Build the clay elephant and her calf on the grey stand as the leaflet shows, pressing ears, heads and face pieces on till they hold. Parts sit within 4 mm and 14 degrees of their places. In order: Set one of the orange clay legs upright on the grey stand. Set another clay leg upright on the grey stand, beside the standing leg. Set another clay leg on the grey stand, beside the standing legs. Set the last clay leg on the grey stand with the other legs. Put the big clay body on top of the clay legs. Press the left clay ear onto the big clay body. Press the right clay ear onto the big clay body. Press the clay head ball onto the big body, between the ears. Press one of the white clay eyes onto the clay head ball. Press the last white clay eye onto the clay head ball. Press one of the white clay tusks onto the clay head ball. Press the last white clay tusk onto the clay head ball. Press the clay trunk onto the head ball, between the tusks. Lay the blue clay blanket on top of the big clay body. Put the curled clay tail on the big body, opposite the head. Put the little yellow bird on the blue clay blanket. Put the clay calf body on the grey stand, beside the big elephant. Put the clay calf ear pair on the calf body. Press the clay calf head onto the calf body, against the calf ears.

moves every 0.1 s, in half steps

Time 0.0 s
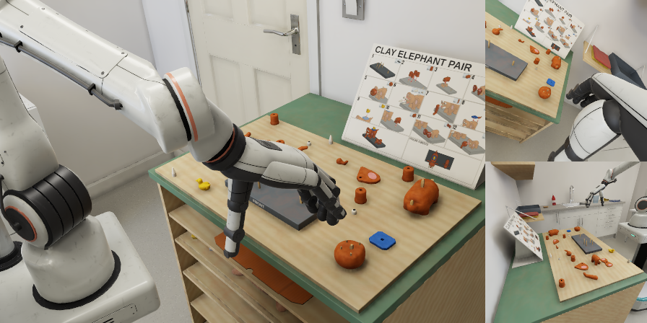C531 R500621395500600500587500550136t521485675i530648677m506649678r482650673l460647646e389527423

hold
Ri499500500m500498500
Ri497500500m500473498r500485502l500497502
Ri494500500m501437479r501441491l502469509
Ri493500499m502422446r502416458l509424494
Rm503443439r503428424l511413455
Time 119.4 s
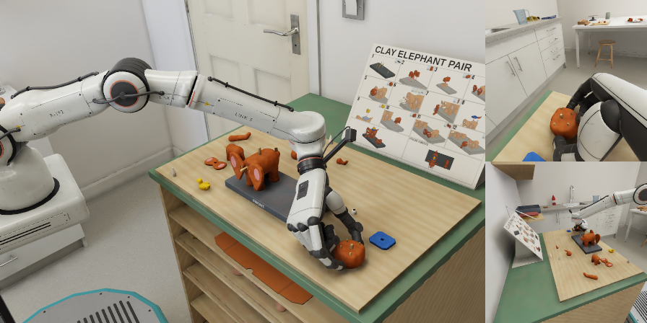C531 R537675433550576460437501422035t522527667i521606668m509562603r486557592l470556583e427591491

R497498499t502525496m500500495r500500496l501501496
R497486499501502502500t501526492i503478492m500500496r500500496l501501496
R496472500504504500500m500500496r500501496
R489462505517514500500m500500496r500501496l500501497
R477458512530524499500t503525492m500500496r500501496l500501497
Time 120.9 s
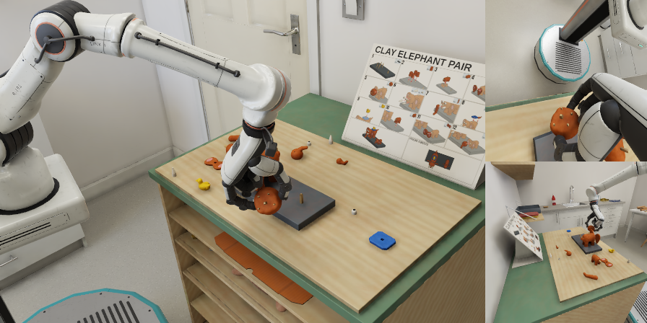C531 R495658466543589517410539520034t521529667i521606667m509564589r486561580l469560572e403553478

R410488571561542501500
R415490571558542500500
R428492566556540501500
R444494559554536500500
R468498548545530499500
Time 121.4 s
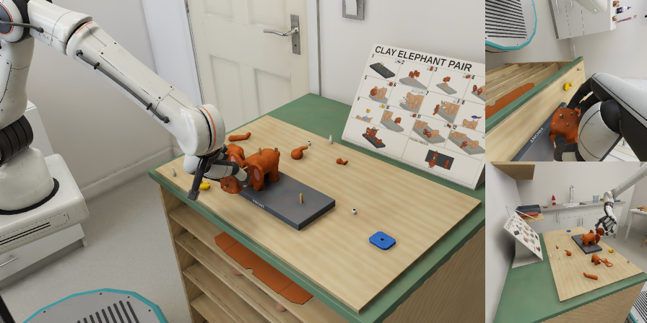C531 R476656485555573540428517567034t522529667i521606667m509564589r486561580l469560572e388542474

R488500535535524501500
R503500524522514502500t502525492i503478494
R509500518511506500500
R507498512
hold
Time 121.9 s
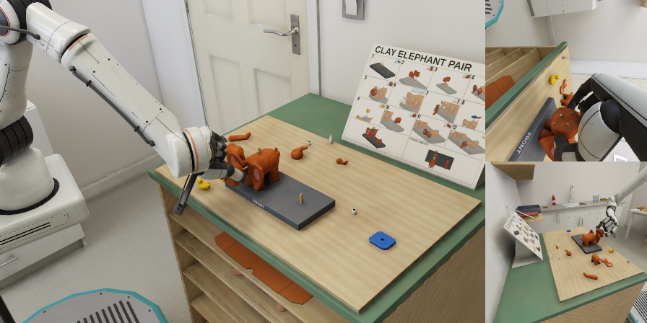C531 R476656492560566545437505578034t522529667i521606667m509564589r486561580l469560572e389542473

hold
R498498501
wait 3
R498498501
Rt502525492i503478495
hold
hold
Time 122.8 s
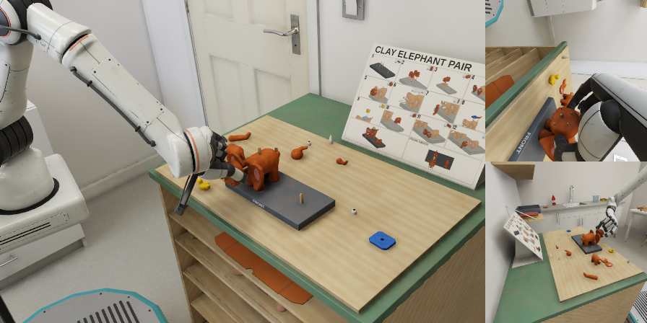C531 R476656492560566545437504578034t522530666i521606668m509564589r486561580l469560572e389543473

R499498503500502500500
R502500506497508499500
R506498509496508500500
R506496509
R506496509
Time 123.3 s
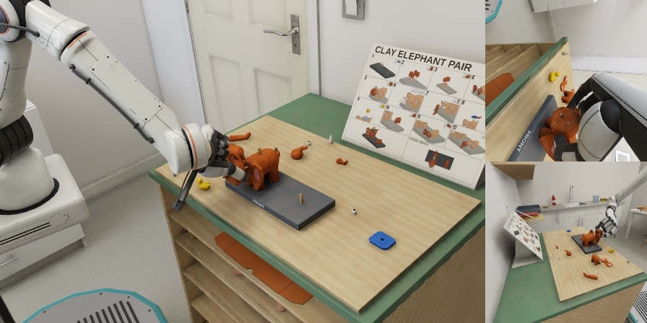C531 R478656493562567541440506580034t522530666i521607668m509564589r486561580l469560572e388542474

R506498509
R506498509
R507498508
R510500509
R507500508
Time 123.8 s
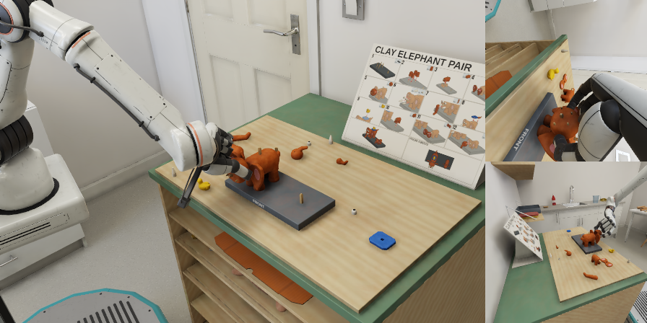C531 R480656495562567541440506580034t522530666i521607668m509564589r486561580l469560572e389542475

R506498509
R507498508
R506498509
R498498501
hold
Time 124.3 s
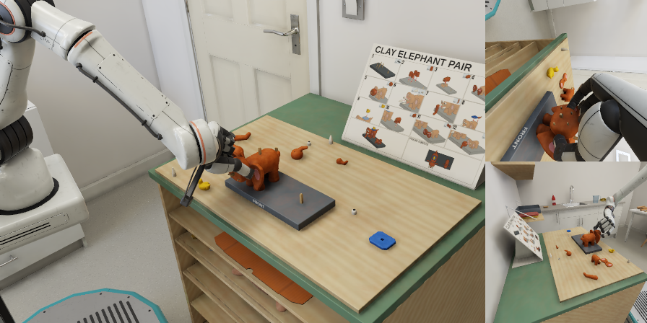C531 R481656496562567541440506580034t522530666i521607668m509564589r486561580l469560572e389542475

hold
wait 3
R498500501t501521494i503480495
R496500500t500509498i501492499
R492500497t500500501i500500501
R488500492i500501503
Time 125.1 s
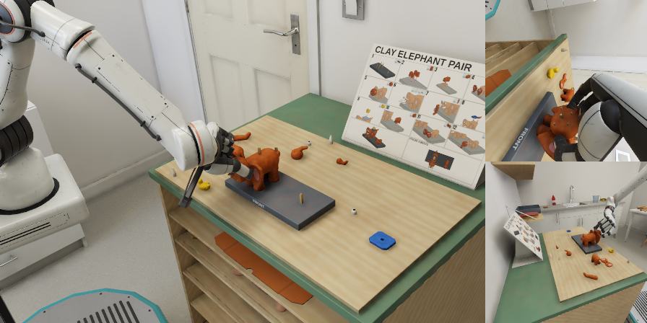C531 R480656495562567541440506580036t521528667i521608669m509564589r486561580l469560572e389542475

R485500489t501499505i500501505
R482498488t500498506i500502505
R481498486t500497506i500502504
R479498485t500494504m500498506r500500504l500500503
R476498484t500493502m500497510r500497508l501497507
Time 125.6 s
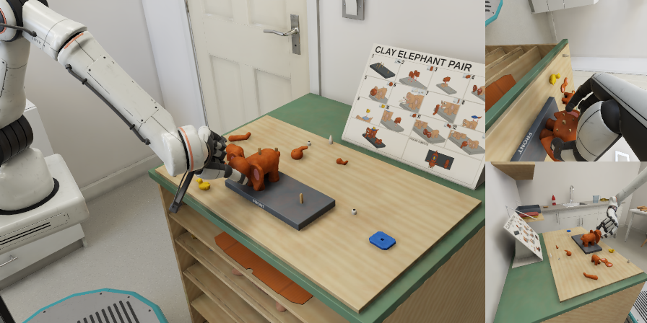C531 R475656492562566541440506580042t522524674i521611675m509562592r486561582l469559574e387541474

R478498483t500496500i501500500m500497511r500498505l500498505
R485498489t500499499m500500509r500496506l501497507
Rt500501499m500501506r500497505l501499506
Rt499501500l501499505
Rt497500500m499501502r500500503
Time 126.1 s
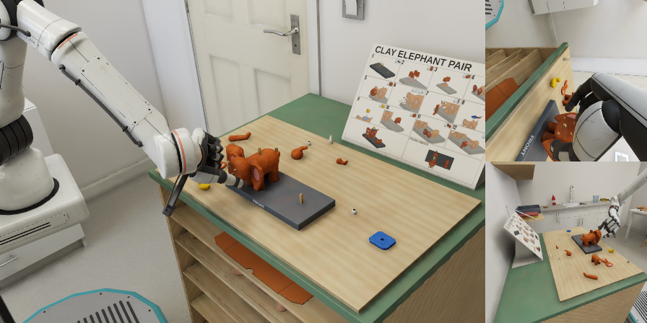C531 R473656490562567541440506580043t521522674i522611675m509562604r486556591l470556583e385540473

R497498499499500498500t500501499i500498495r500501503l501500501
R493496494493494488500t501504494i501492485
R486490486488486475500t503509486i502489483
R485486478484478466500t502509482i502490487
R490488470479472459500t502510487i502490495
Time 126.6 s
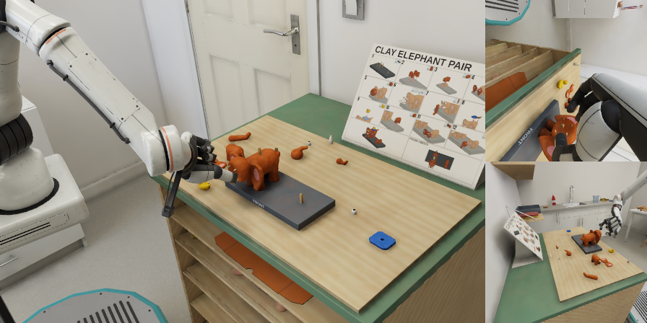C531 R471654486570557544434526571027t523532658i524598657m508562605r486557594l470556584e381538474

R502492462475468454500t501510494i501494499
R514496460472464451500t501509498i501495500
R525498460470462452500i500495500
R533500463469460454500
R540502465469458456500t500501500
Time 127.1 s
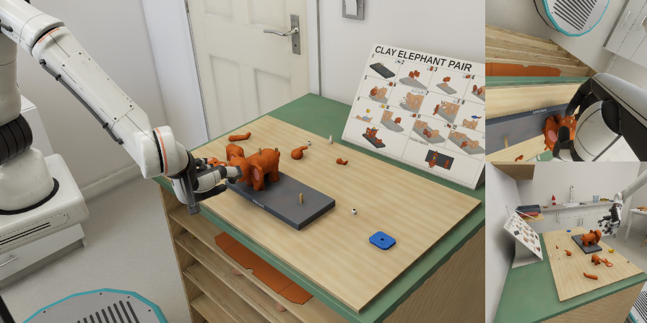C531 R477652476572537558438571533013t524542654i525590657m508562605r486557594l470556584e380538472

R547504466469458456500
R548506470469458456500t500501501
R551506473467456457500t500499500i500498499
R554506474468454459500t500503499i501494498m500500498r500501498l500500498
R557506477469454461500t500501499i500499499m500500501r499500500l500499500
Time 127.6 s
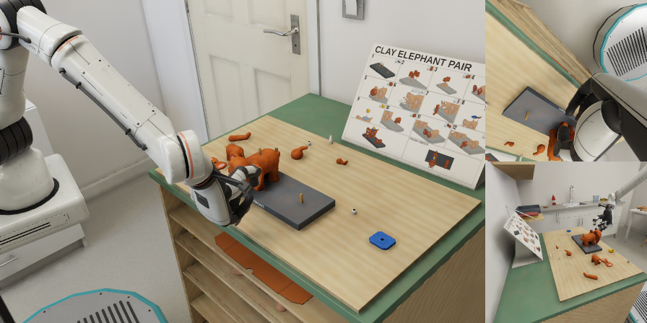C531 R491654469554529579467594488010t524543654i525587656m508562604r486557593l470556583e388543468

R558506479467456462500t501504499i501496499m500500499r500500498l500500499
R558504483467456462500t500501501i499502501m500500502r500500501l500500501
R559504485467454462500t500500501
R559504487466454464500i499502501
R560504489466454464500
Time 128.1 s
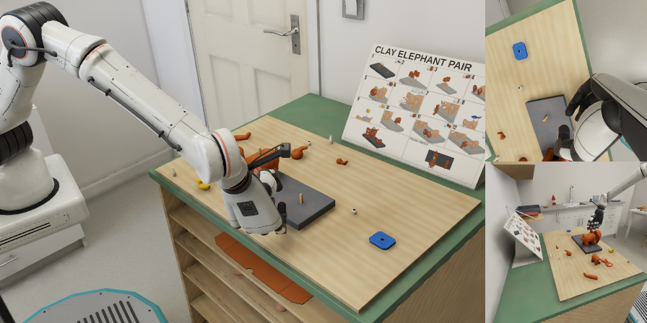C531 R505656464527540588514588455010t524544655i525589657m509562605r486557593l469556584e397552466

R560504493466454464500
R559504496465454467500
R559504497462452466500
R556504501463454467500
R557504503464454469500
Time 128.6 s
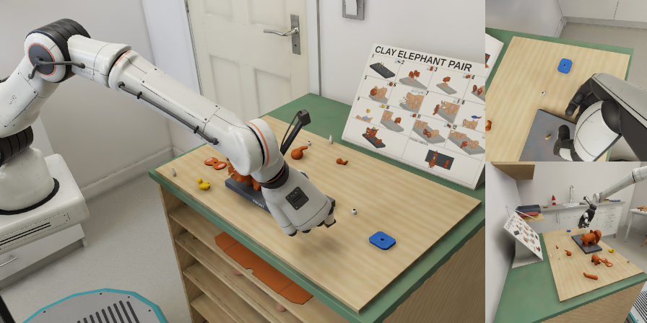C531 R520660462502564577562560449010t524544655i525589657m509562605r486557593l469556584e406561466

R556504505464452469500
R555506508464452469500
R554508511462452470500
R551508514461452473500
R550508516461452473500
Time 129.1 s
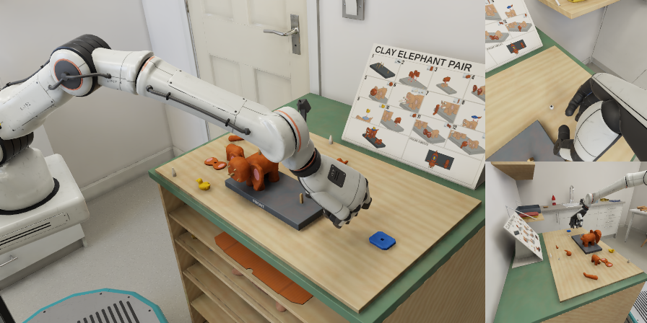C531 R534663463491587548593525473010t524544655i525589657m509562605r486557593l469556584e414570469

R549508519462450475500
R546512522461450477500
R540514525461454477500
R534512525466458479500
R524508523472464483500
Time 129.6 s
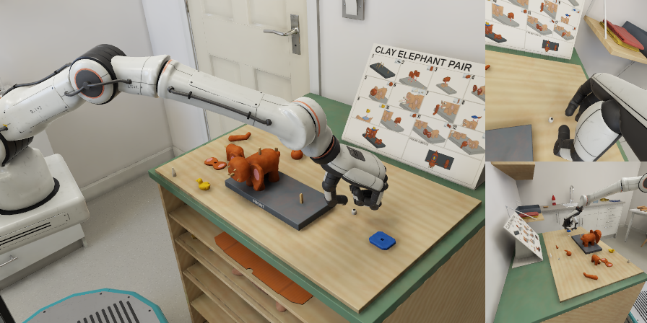C531 R546668466495599511599503512010t524544655i525589657m509562605r486557593l469556584e419577474

R516508519478470487500
R510506515484478492500
R505502507492490497500
R500500504497498499500
hold
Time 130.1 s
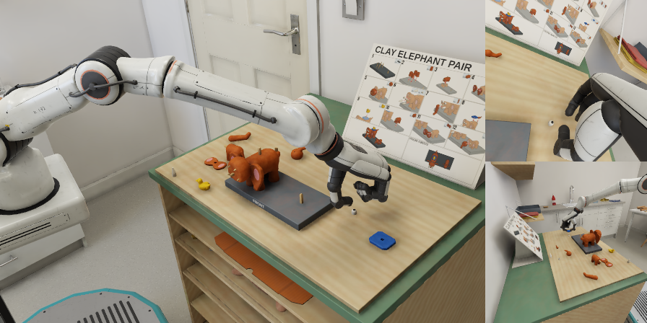C531 R548670468499600500597501526010t524544655i525589657m509562605r486557593l469556584e421579476

hold
R498496501
hold
R497496499
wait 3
R494516513
R491534525501500497500
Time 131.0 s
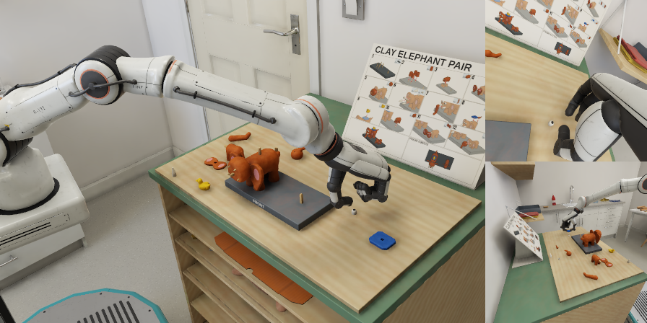C531 R548671468499600500597501525010t524544655i525589657m509562605r486557593l469556584e420579477

R492540523
R495530509
R496522502
R498514501
hold
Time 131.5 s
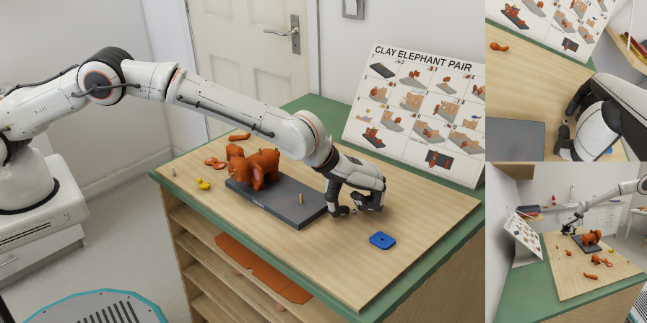C531 R548679471500600500597500525010t524544655i525589657m509562605r486557593l469556584e421580478

R497498499
hold
hold
R498498501500498500500t500504500i500497500
R498500501t500506500i501495500
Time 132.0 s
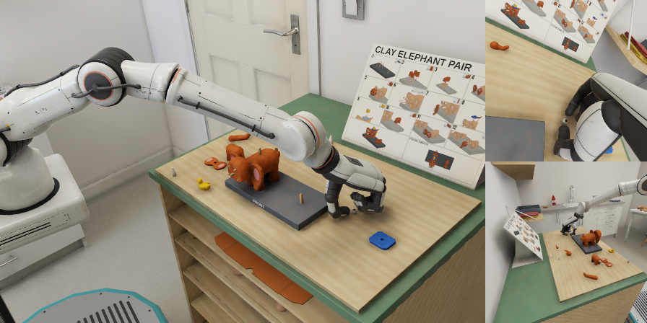C531 R548679471500600500597500526009t524545655i525589657m509562605r486557593l469556584e421580477

Ri501495500
Ri501494500
Rt500502500i500495500
Rt500502500i500494500
Rt500503500i501494500
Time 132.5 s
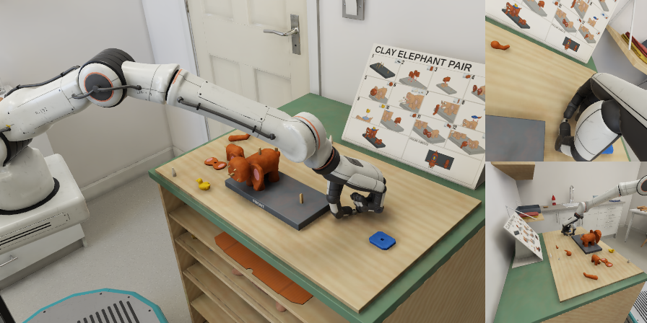C531 R548680471500600500597500526000t525551655i526581657m509561605r486557593l469556584e422581477

Rt500504500i501494500
Rt500500499i500498499
Rt500503498i500496497m500500499r500500499l501500499
Rm500500496r500500496l501500497
Rt501505498i501496498l501500496
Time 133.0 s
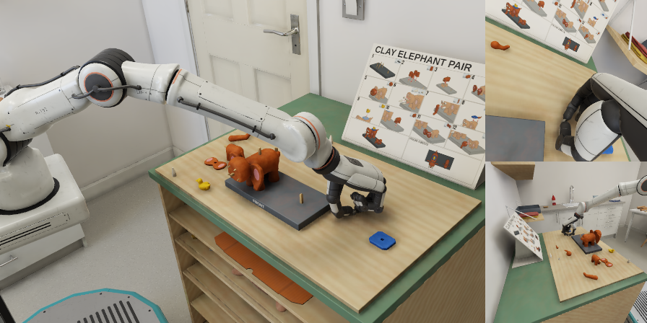C531 R548680471500600501597500526000t524552655i526578657m509562604r486557592l470556583e422581477

Ri501496498m500500496r500500496
Rt501505498i501495498m500500496r500501496l500501497
Rt501506498m500500496l500501497
Ri501494497m500500496r500501497l500501497
Rt501507497i501493497m500500496r499501497l500501497
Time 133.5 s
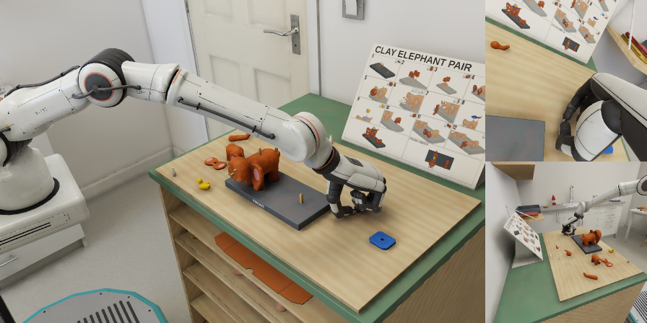C531 R548679471500600500597500526000t524552655i526578657m509562597r486558586l470557578e421580477

hold
Rt501509496i501492496m500501497r499501497l500501497
R498496501m500501497r500501497
R498484501t502510496i502491495m500501497r500501497l501501498
R496468500503504501500m500501497r500502497l500501498
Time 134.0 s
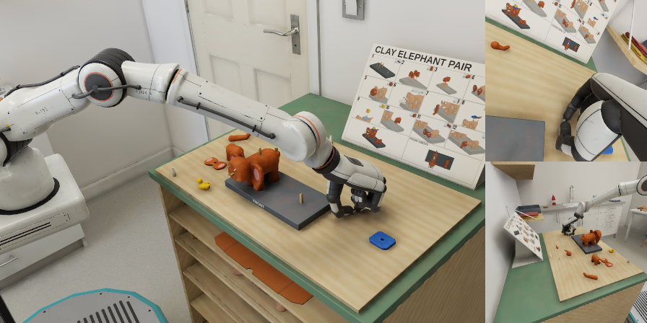C531 R548679471500600501597500526000t524552655i526578657m509563592r486559582l469558574e421580477

R493460499514516503500
R486462497527526508500
R474462495536534514500
R462456498542542518500
R450460499545544521500m500500499r500501499
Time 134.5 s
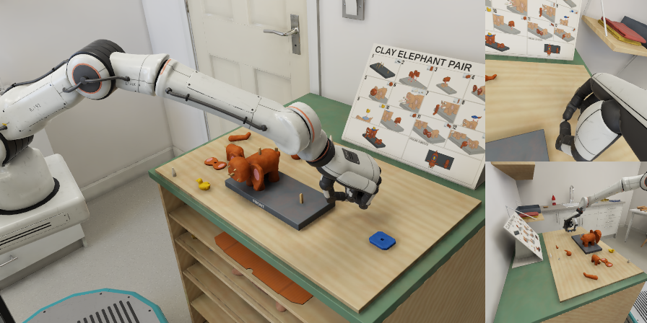C531 R542668472495596527600506500000t524552655i527578657m509564590r486561580l468559573e417573474

R442464500547544524500
R436468502545544527500
R435472505544542530500
R431478504545542531500
R429480505546542533500
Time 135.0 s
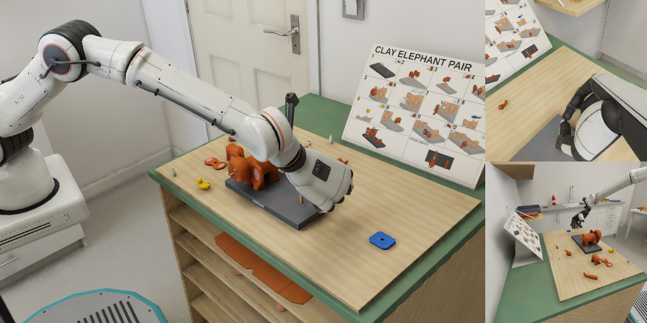C531 R526659474494574567587536468000t524552655i527578657m509564589r486561580l468559572e409562471

R425482507544542534500
R426486509542540535500
R424488509543540537500
R425488511543540537500
R424490514544540538500
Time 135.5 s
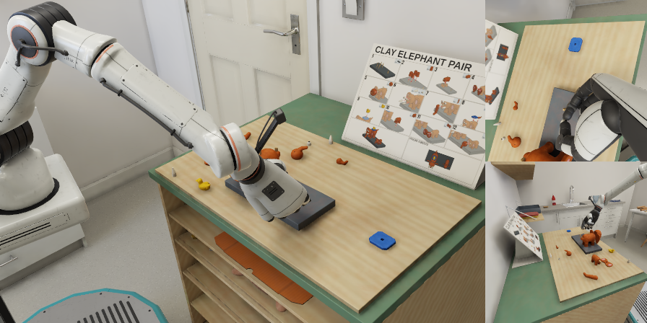C531 R507654478510541591553575460000t524552655i527578657m509564589r486561580l468559572e398552469

R422492516542538539500
R422494516542536539500
R425494517542536539500
R426496519543536541500
R428496520540536540500
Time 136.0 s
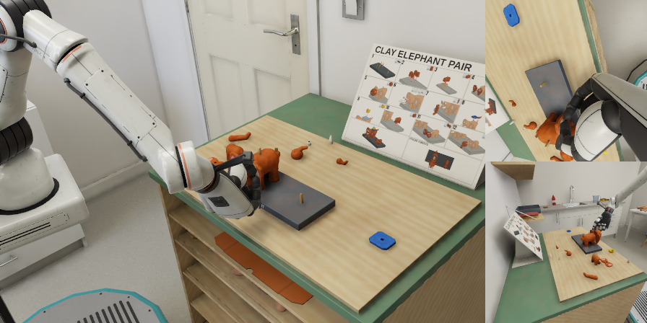C531 R488651482537512592509598483000t524552655i527578657m509564589r486561580l468559572e388544468

R429498522541534542500
R433500525543534541500
R437502526543532541500
R442502528543530541500
R453504528540528540500
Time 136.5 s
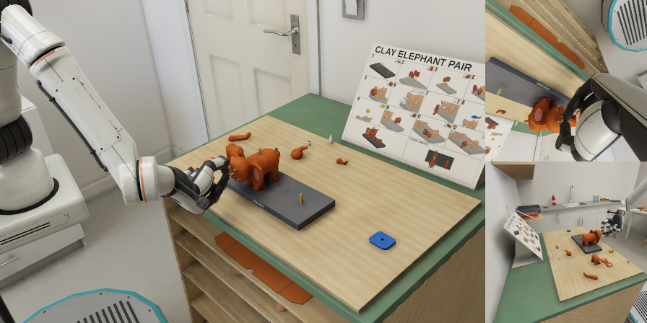C531 R473650487565499576471592525000t524552655i527578657m509564589r486561580l468559572e381539469

R464508528537524539500
R481510523532518532500
R495510519525512524500
R508506519514506514500
R514502518507502506500
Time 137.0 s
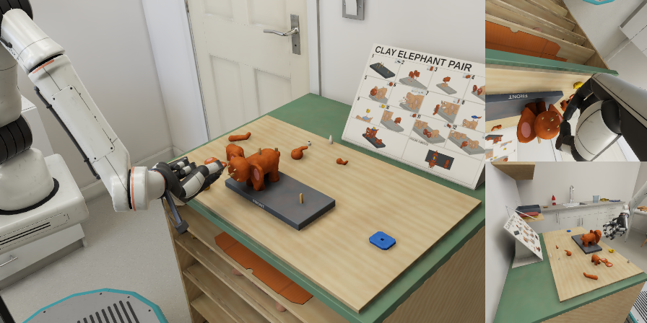C531 R469652492577501563456572553000t524552655i527578657m509564589r486561580l468559572e382540469

R511500511
hold
hold
hold
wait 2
R499500503t503510495
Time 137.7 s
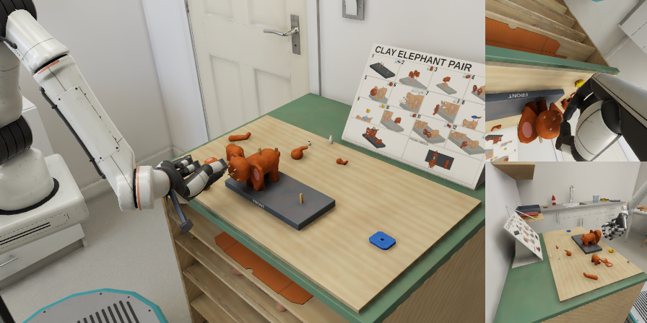C531 R471652493577501563455571554000t524552655i527578657m509564589r486561580l468559572e383540469

hold
R498500501
hold
R500500500
hold
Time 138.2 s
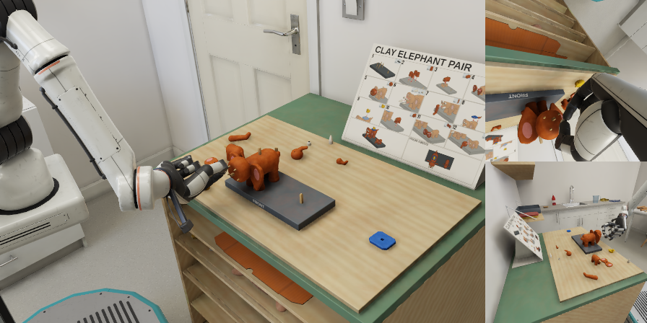C531 R471653494577501563455571554000t526552655i527578657m509564589r486561580l468559572e383540469

R501498502t501506497i500495498m500501499l501500499
R504496505503500501500t501505497i500496498l501500500
R507496506m500500501
R507496508r500500501
R506498509
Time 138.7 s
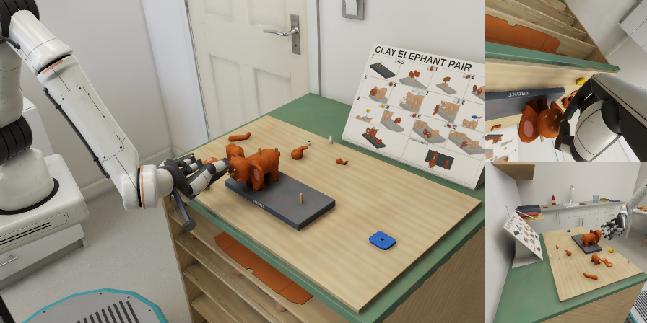C531 R473652495577501564455570555000t526552655i526578657m509564590r486561580l469559572e384541469

R507498508
R507498508
R498498501
R495500498i501495498
Rm500500499r499500499
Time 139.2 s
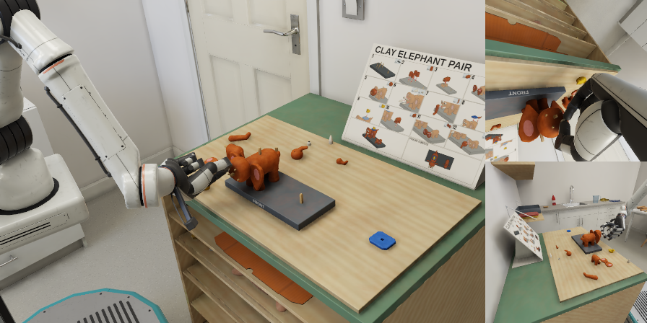C531 R473652495577501563455570555000t526552655i526578657m509564590r486561580l469559573e384541470

Rt500506498
hold
hold
hold
Rt501506497
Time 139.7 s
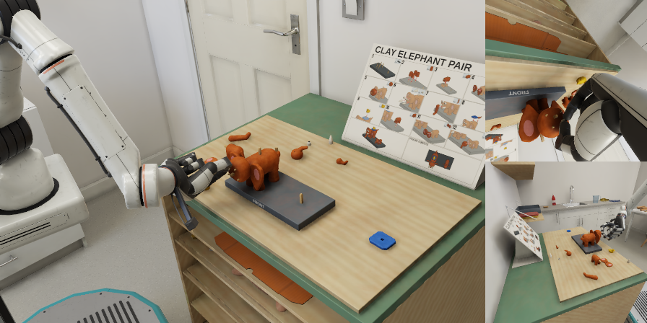C531 R473652495577501563455570555000t525552655i526578657m509564589r485561580l469559572e384541470

R502498504
R504498505i501495497
R504500505
R503500503t501507497
R503498503
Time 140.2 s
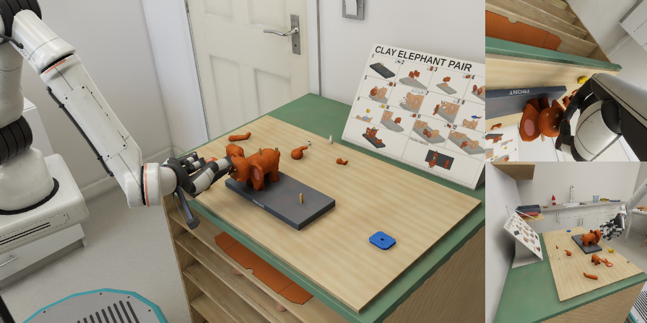C531 R474652496577500563455570555000t525552655i526578657m509564589r485561580l469559572e385541470

Ri501493497
R502500506t501508496
Rt502509496i502492496
R502498504t502510496i502491496
R501500502
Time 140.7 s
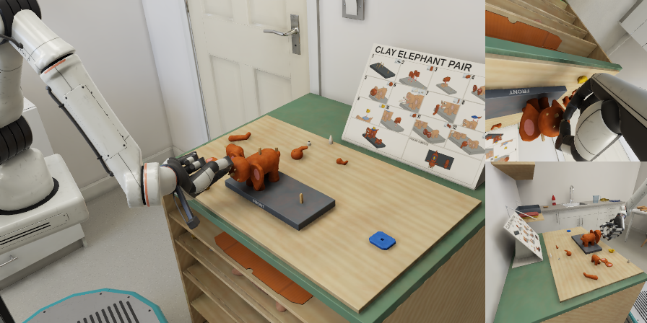C531 R474652496577501563455570555000t525552655i527578657m509564589r485561580l469559572e385541470

Rt502510495
R499498503
R498498501
R501498502
hold
R502498504
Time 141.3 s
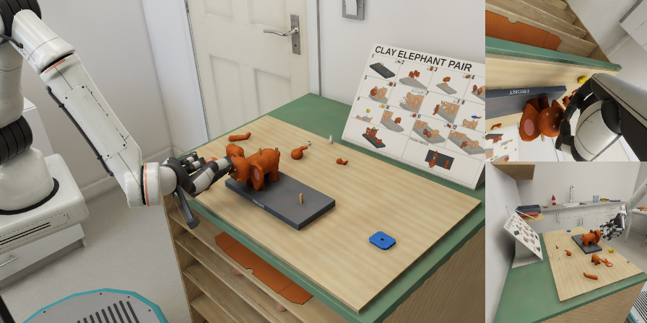C531 R474652496577501563455570555000t525552655i527578657m509564589r485561580l469559572e385541470

R504498505
hold
R503496503
R502498499
hold
R502498499
R500500500
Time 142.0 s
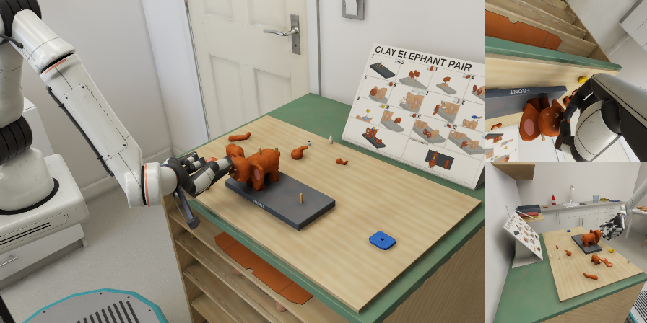C531 R474652496577501564455570555000t525552655i527578657m509564589r485561580l469559572e385541470

R500502500
R501502502
R502500504
R503502503
R503502503
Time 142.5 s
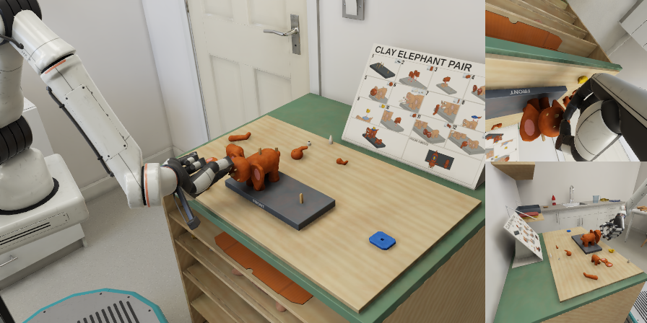C531 R474652496577500563455570555000t524552655i527578657m509564589r485561580l469559572e385541470

R502502504
R500502504
R499502503
R501500502
R502500504
R502498506
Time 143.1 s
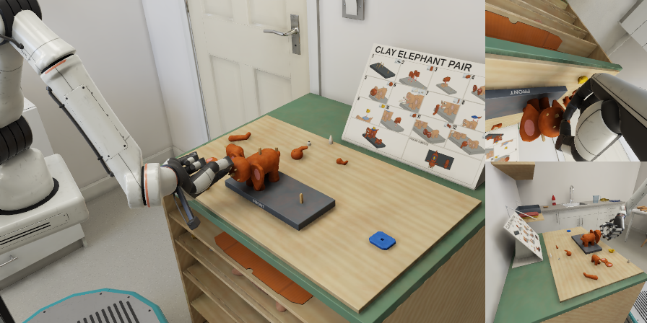C531 R474652496577501563455570555000t524552655i527578657m509564589r485561580l469559572e385541470

hold
R502500506
R499502507
R497500508
hold
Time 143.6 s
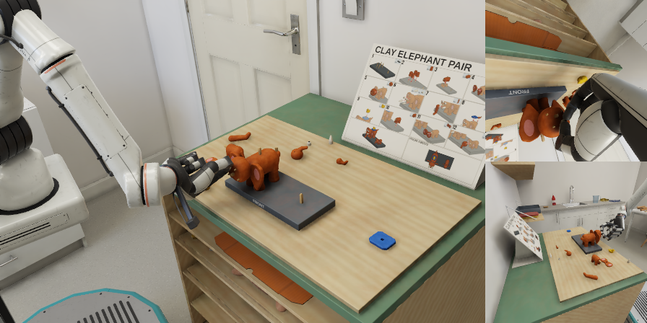C531 R474652496577501563455570555000t525552655i527578657m509564589r485561580l469559572e385541470

R497498503
hold
R498498501
R497496499
R500494500
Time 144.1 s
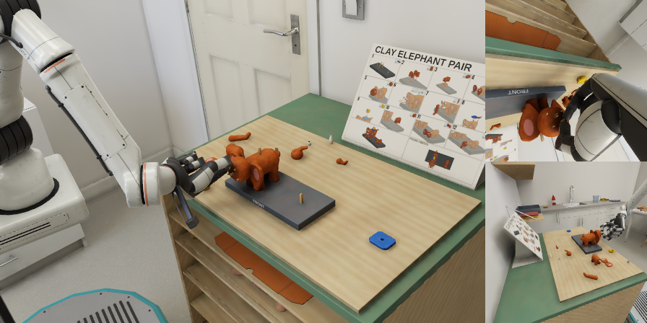C531 R474652496577501563455570555000t525552655i527578658m509564589r485561580l469559572e384541470

R503496503
R504496505
R504498505
hold
R504496500
R504496498
